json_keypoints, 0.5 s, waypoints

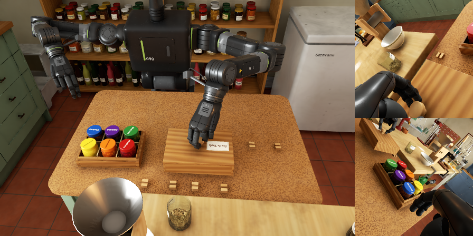R 400 -282 994, 17 12 -98, 81 55 21, 63, tips 15 8 125, 24 85 126, 7 86 126, -10 40 66, -22 39 60. L 607 209 972, 0 1 -100, -91 41 1, 21, tips 15 -28 124, 25 -63 125, 6 -63 125, -10 -43 56, -22 -42 51. Base. Camera 1209 225 1590, -75 -10 -66, -11 99 -3
{"right": {"points": [379.6, -296.7, 1110.9, 366.9, -304.6, 984.9, 433.8, -259.6, 1002.3], "thumb": [15.2, 7.8, 124.6], "index": [24.2, 85.0, 125.5], "middle": [6.7, 85.8, 125.8], "ring": [-9.9, 39.9, 65.6], "little": [-21.6, 38.9, 59.6]}, "left": {"points": [607.1, 208.4, 1091.8, 588.1, 217.8, 972.0, 625.3, 201.0, 971.7], "thumb": [15.4, -27.7, 124.1], "index": [24.7, -63.4, 125.4], "middle": [6.0, -63.4, 125.1], "ring": [-10.1, -42.9, 55.9], "little": [-21.8, -41.6, 50.8]}, "base": [0.0, 0.0, 0.000]}

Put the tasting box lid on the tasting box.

{"right": {"points": [379.8, -297.0, 1110.4, 367.0, -305.0, 984.4, 434.0, -259.9, 1001.8], "thumb": [15.2, 7.9, 124.7], "index": [24.2, 85.2, 125.5], "middle": [6.6, 86.2, 125.8], "ring": [-9.9, 40.0, 65.2], "little": [-20.6, 39.1, 59.8]}, "left": {"points": [604.9, 184.1, 1140.7, 592.6, 190.5, 1020.8, 616.0, 179.9, 1020.6], "thumb": [18.3, -57.4, 113.1], "index": [21.6, -48.2, 120.3], "middle": [5.6, -49.2, 119.0], "ring": [-10.2, -43.2, 55.7], "little": [-21.2, -41.2, 51.1]}}
